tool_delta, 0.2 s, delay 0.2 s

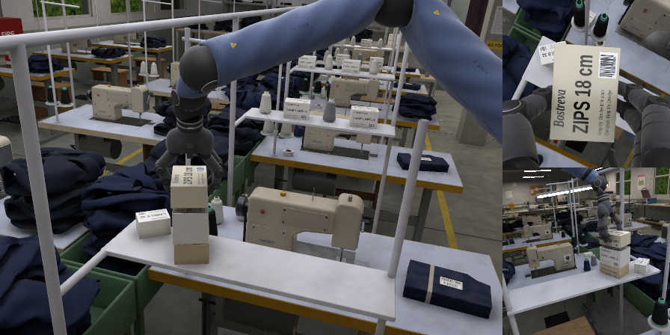R -132 464 1004, -4 95 31, 99 0 12, 83, tips 0 -55 177, 15 50 178, -15 50 178. Camera 670, 2 38 92, 100 -5 0

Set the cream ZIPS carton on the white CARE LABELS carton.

R498504506500500500485t500521498i500483498m500482498
